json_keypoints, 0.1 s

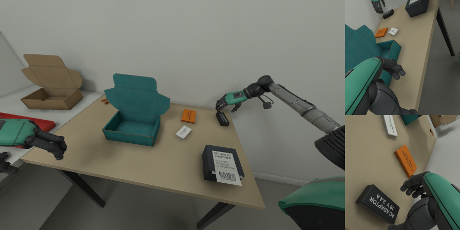R 555 -534 78, 30 -15 -94, 36 93 -3, 70, tips 15 5 124, 21 90 126, 4 89 125, -12 90 122, -28 91 109. L 418 213 167, 1 0 -100, -20 98 0, 69, tips 15 -5 124, 24 -89 125, 7 -89 125, -10 -40 66, -22 -39 60. Base. Head -21 29. Camera 166 -32 454, 72 -31 -62, -35 -94 6
{"right": {"points": [519.6, -515.8, 190.8, 539.1, -575.6, 79.1, 571.8, -492.0, 76.2], "thumb": [14.7, 4.7, 124.4], "index": [20.9, 89.7, 125.6], "middle": [4.0, 89.3, 125.5], "ring": [-12.3, 90.0, 121.6], "little": [-27.8, 91.2, 108.6]}, "left": {"points": [417.1, 213.0, 287.1, 408.9, 256.9, 167.1, 426.6, 169.2, 167.2], "thumb": [15.3, -4.8, 124.5], "index": [23.8, -89.0, 124.9], "middle": [6.6, -89.5, 125.2], "ring": [-9.5, -40.5, 66.3], "little": [-21.6, -38.6, 59.6]}, "base": [0.0, 0.0, 0.000], "head": [-0.360, 0.501]}

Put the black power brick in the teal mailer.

{"right": {"points": [517.6, -516.8, 161.0, 538.8, -576.4, 49.6, 569.9, -492.3, 46.7], "thumb": [14.9, 4.3, 124.4], "index": [20.9, 90.0, 125.6], "middle": [4.0, 89.1, 125.5], "ring": [-12.3, 90.1, 121.7], "little": [-27.7, 91.7, 108.4]}, "left": {"points": [417.3, 212.9, 287.0, 409.1, 256.7, 167.0, 426.8, 169.2, 167.1], "thumb": [15.2, -4.8, 124.4], "index": [23.7, -89.0, 124.9], "middle": [6.6, -89.3, 125.8], "ring": [-9.5, -40.5, 66.4], "little": [-21.5, -38.6, 59.7]}, "head": [-0.359, 0.501]}
